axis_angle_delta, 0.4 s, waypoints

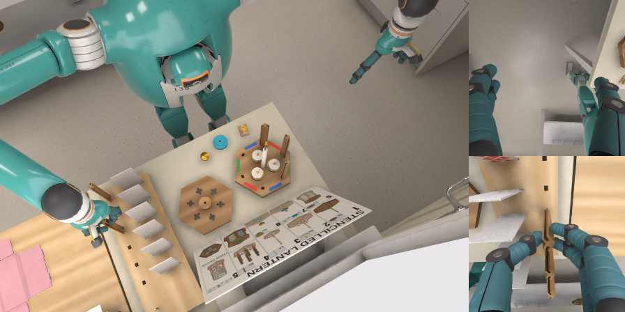R 420 -391 999, -1 0 -100, 0 -100 0, 7, tips 0 -12 146, 12 12 147, -12 11 147. L 416 433 1107, 0 0 -100, 0 -100 0, 126, tips 0 75 145, 12 -74 147, -12 -74 147. Base. Camera 733 -149 1885, -33 15 -93, 47 88 -3

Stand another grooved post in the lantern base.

right gripper: 0.0; thumb: 0.0 1.0 -0.4; index: 0.0 -0.9 -0.3; middle: 0.0 -0.9 -0.3
left position: 0.0 0.0 0.0
base: 0.0 0.0 0.0
